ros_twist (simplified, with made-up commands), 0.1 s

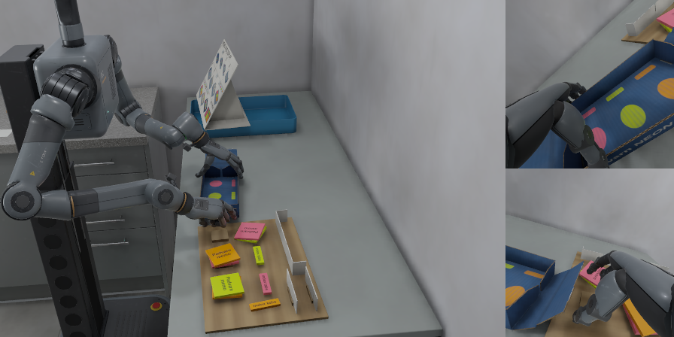R 437 -248 56, 24 37 -90, 97 -17 19, 50, tips 17 2 124, 28 92 125, 6 44 74, -13 40 66. L 450 56 41, -1 0 -100, -100 6 1, 96, tips 16 31 111, 31 -120 115, 6 -118 118, -19 -119 113. Base. Camera 454 -1511 909, 6 88 -47, 100 -9 -3

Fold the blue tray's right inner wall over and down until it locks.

right_twist: {linear: {x: 0.010, y: 0.059, z: -0.009}, angular: {x: -0.02, y: -0.10, z: -0.06}}
right_gripper: {position: 0.053}
right_thumb: {thumb_x: 0.000, thumb_y: 0.000, thumb_z: 0.000}
right_index: {index_x: 0.000, index_y: 0.000, index_z: 0.000}
right_middle: {middle_x: 0.000, middle_y: 0.000, middle_z: 0.000}
right_ring: {ring_x: 0.000, ring_y: 0.000, ring_z: 0.000}
left_twist: {linear: {x: 0.000, y: 0.000, z: 0.000}, angular: {x: 0.00, y: 0.00, z: 0.00}}
left_gripper: {position: 0.096}
left_thumb: {thumb_x: 0.000, thumb_y: 0.000, thumb_z: 0.000}
left_index: {index_x: 0.000, index_y: 0.000, index_z: 0.000}
left_middle: {middle_x: 0.000, middle_y: 0.000, middle_z: 0.000}
left_ring: {ring_x: 0.000, ring_y: 0.000, ring_z: 0.000}
cmd_vel: {linear: {x: 0.000, y: 0.000}, angular: {z: 0.00}}
